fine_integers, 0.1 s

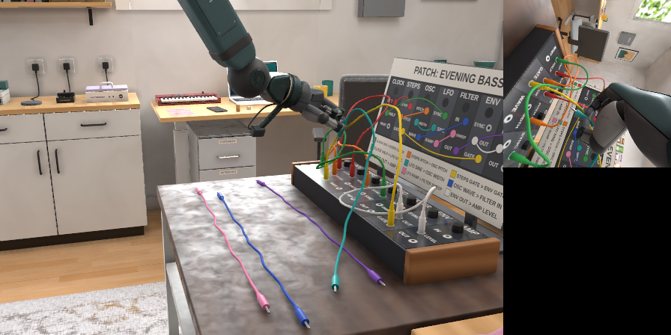R 759 -180 986, 53 -68 -51, 82 57 9, 0, tips 18 35 106, 19 55 108, 7 45 63. Camera -10 -821 1188, 61 75 -28, 77 -63 -1
75875,-17973,98593,10397,18734,-4823,0,1812,3530,10591,1871,5491,10779,670,4495,6253

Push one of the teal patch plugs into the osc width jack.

76709,-19872,95593,9277,18150,-5740,59,1861,3988,10384,1971,4891,10479,670,4476,6313
